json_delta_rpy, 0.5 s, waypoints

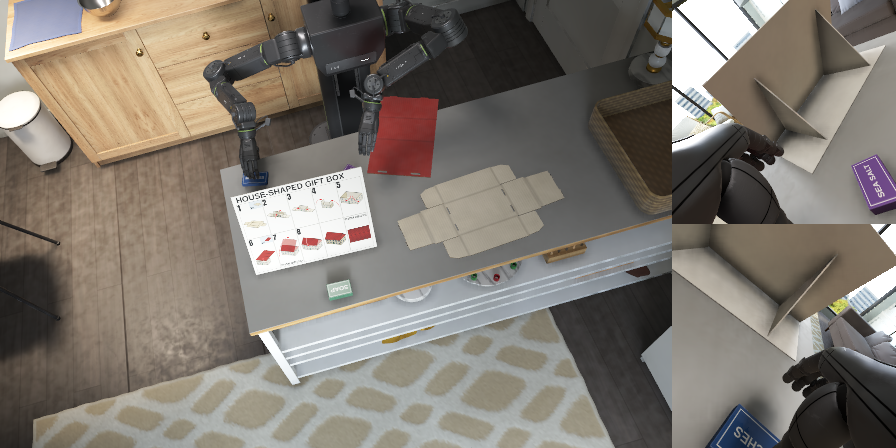R 400 -436 820, 10 -2 -99, 97 -22 10, 80, tips 13 -7 104, 18 85 105, 3 86 105, -10 86 102, -24 85 88. L 480 -47 897, 13 -9 -99, -87 47 -16, 81, tips 13 10 103, 18 -89 104, 3 -90 105, -11 -90 102, -24 -88 86. Base. Camera 1733 -264 2518, -51 2 -86, 24 96 -12

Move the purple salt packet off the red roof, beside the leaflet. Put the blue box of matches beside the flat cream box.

{"right": {"position": {"x": 1.0, "y": -23.0, "z": -7.7}, "rotation": {"roll": -0.4, "pitch": -1.2, "yaw": -2.0}, "thumb": {"thumb_x": 0.1, "thumb_y": -0.1, "thumb_z": 0.8}, "index": {"index_x": 0.0, "index_y": 0.1, "index_z": 0.0}, "middle": {"middle_x": 0.0, "middle_y": -0.2, "middle_z": 0.0}, "ring": {"ring_x": -0.1, "ring_y": 0.1, "ring_z": -0.1}, "little": {"little_x": -0.1, "little_y": 1.2, "little_z": -0.2}}, "left": {"position": {"x": 7.8, "y": -81.1, "z": -68.5}, "rotation": {"roll": 0.1, "pitch": -1.5, "yaw": -16.8}}}
